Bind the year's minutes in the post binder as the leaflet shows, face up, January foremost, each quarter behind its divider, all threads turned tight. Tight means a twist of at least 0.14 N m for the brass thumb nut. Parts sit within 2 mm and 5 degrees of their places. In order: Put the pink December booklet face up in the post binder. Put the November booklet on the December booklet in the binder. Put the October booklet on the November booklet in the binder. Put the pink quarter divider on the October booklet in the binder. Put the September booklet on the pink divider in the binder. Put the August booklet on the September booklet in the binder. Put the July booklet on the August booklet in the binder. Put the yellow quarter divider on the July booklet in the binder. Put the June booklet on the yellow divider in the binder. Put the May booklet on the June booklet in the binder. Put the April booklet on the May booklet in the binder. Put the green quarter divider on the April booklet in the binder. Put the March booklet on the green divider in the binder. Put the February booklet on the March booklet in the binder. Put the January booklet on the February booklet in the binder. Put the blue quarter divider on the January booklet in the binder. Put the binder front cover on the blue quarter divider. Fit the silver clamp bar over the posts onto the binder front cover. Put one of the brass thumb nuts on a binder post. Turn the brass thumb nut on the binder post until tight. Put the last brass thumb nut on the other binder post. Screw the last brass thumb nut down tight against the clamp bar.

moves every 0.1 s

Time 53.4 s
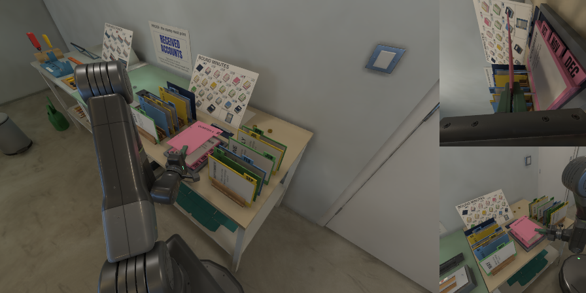C546 R463650394517506598509599492002e432557354 E456545

R500503499
R500508499
R500513499
R500514499
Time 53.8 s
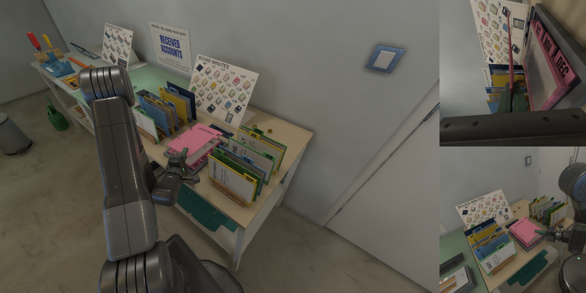C546 R463654394517506598510599492002e431560356 E456545

R501513499
R501509499500500500540
R500504499501500500540
R500501499501500500540
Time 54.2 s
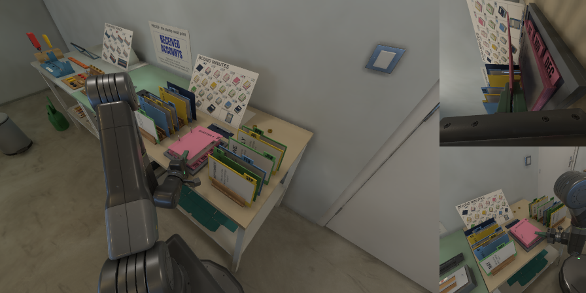C546 R463657394516506598510599492003e430566359 E456545

R500499499500500500540
R500499499500501500530
R500499499
R500499498500500500500
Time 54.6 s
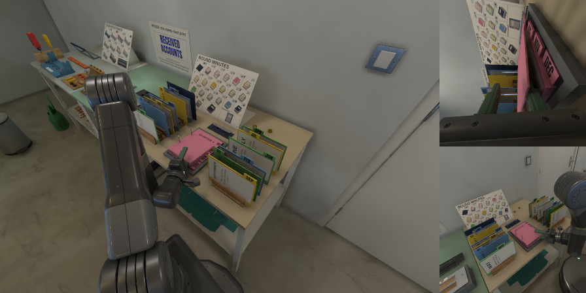C546 R463657394517506598510599492043e430566359 E456545

R501498494
R502498489
R504499480
R507498471
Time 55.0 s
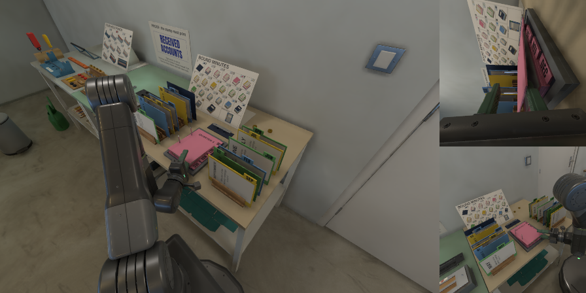C546 R464657388517506598509599492043e429568360 E456545

R507497467
R507494468
R505481475
R504466484501500499475
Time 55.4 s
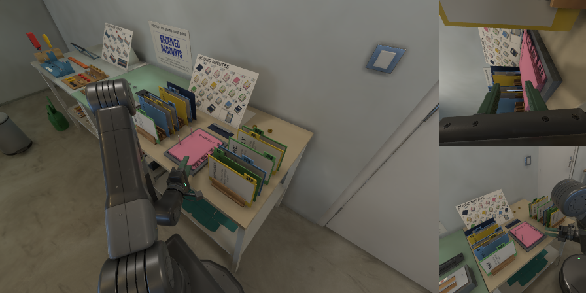C546 R466652377517507598510599492043e427571361 E456545

R503452493501498498500
R503444499501496496500
R506439505501494493500
R511439510501492490500
